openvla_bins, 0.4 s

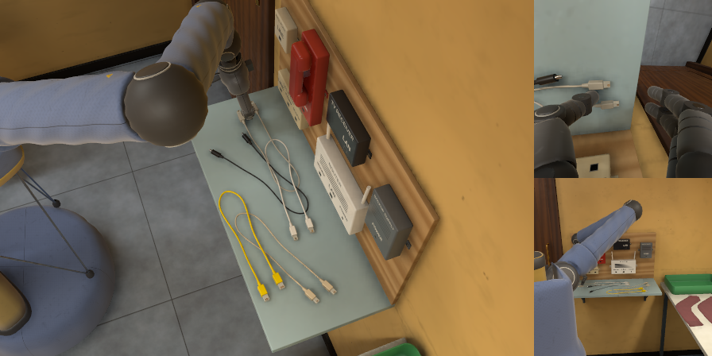R -66 -210 1556, 11 33 94, -35 -87 35, 79, tips 0 -52 177, 15 50 178, -15 50 178. Base. Camera 1238, 0 -53 -85

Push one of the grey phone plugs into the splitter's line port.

110 134 124 128 128 128 134 128 128 128 128 128 128 128 128 128 128 128 128
